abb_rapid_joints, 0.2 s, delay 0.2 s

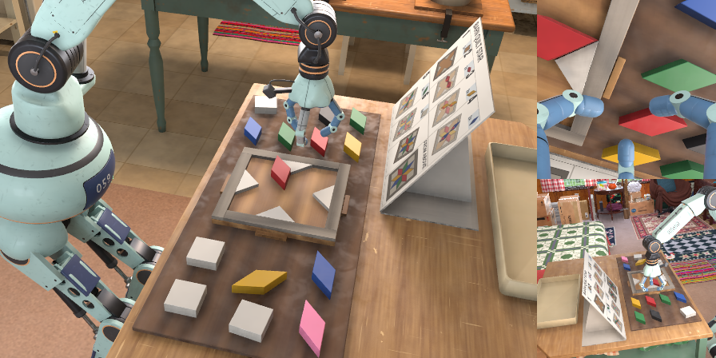R joints -9 26 92 -3 52 -73, 507 84 63, 1 -1 -100, 11 99 -1, 52, tips 0 -33 134, 29 17 135, -30 17 135. Torso joints 226. Base. Camera 639 -948 750, -16 77 -62, 97 23 4
MoveAbsJ [-9.5,25.8,91.7,-2.8,52.4,-72.6], vmax, fine, tool0;
g_MoveTo 51.8;
Set_thumb [0.0,-33.5,134.4];
Set_index [29.4,16.6,135.1];
Set_middle [-30.1,16.8,135.5];
Set_torso [226.4];
Set_base [0.0,0.0,0.0];

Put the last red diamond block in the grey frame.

MoveAbsJ [-13.7,30.9,85.9,-3.1,53.4,-67.4], vmax, fine, tool0;
g_MoveTo 52.2;
Set_thumb [0.0,-33.5,134.3];
Set_index [29.7,16.7,135.2];
Set_middle [-30.3,16.9,135.6];
Set_base [-0.1,0.0,0.0];
